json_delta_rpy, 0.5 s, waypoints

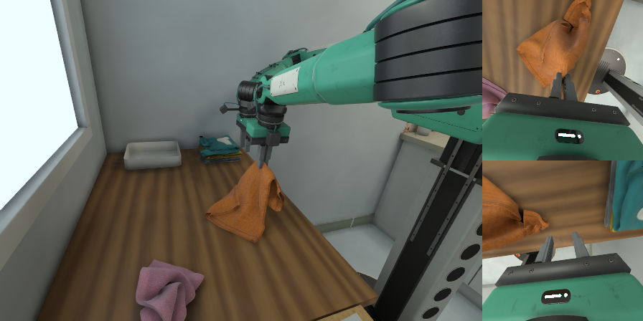R 498 -361 910, 0 -1 -100, 15 -99 1, 39. L 499 -121 950, 1 -9 -100, -99 -15 0, 5. Base. Camera 697 457 1227, -21 -89 -41, -98 19 8

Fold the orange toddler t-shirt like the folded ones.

{"right": {"position": {"x": 0.1, "y": -0.1, "z": -0.1}, "rotation": {"roll": -0.1, "pitch": 0.0, "yaw": 0.1}}, "left": {"position": {"x": 0.5, "y": 0.0, "z": 0.1}, "grip": 0.00}, "base": {"forward": -0.1, "left": 0.0, "turn_left": 0.0}}
